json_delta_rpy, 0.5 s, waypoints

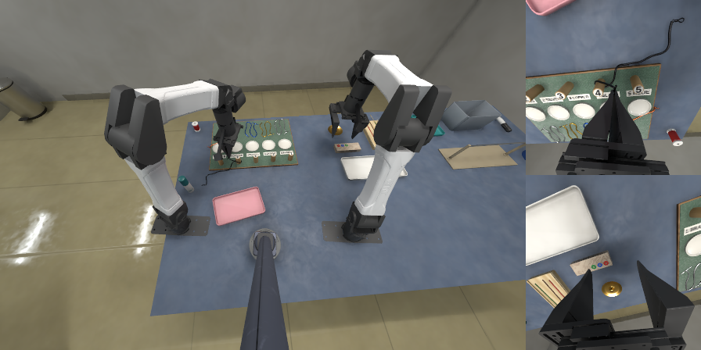R 401 -292 110, -5 4 -100, 0 100 4, 75. L 319 152 68, 3 -3 -100, 20 98 -2, 2. Camera -93 3 620, 51 2 -86, 4 -100 0

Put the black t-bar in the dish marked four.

{"right": {"position": {"x": 0.0, "y": 0.1, "z": 0.0}}, "left": {"position": {"x": 67.2, "y": -4.0, "z": -24.3}, "rotation": {"roll": 1.3, "pitch": 2.4, "yaw": 4.3}, "grip": 0.00}}
